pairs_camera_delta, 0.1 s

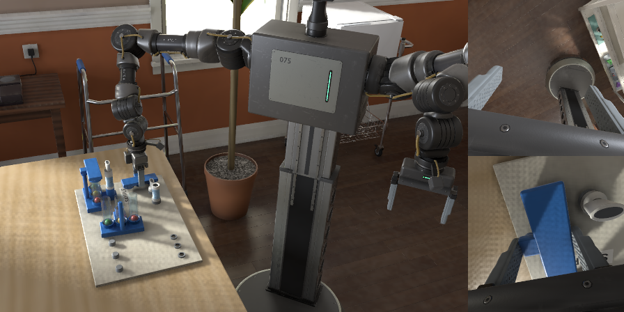R -347 80 1877, -4 86 52, 40 49 -78, 63. L 427 127 1199, -3 86 52, -92 -23 32, 110. Base. Camera 1091, 4 -86 -52

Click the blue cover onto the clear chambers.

R: position x=+2 y=-26 z=-23 rotation rx=+0.1 ry=-1.9 rz=-1.2 grip=-8 | L: position x=+1 y=+0 z=+0 | base forward=+0 left=+0 turn_left=+0.0
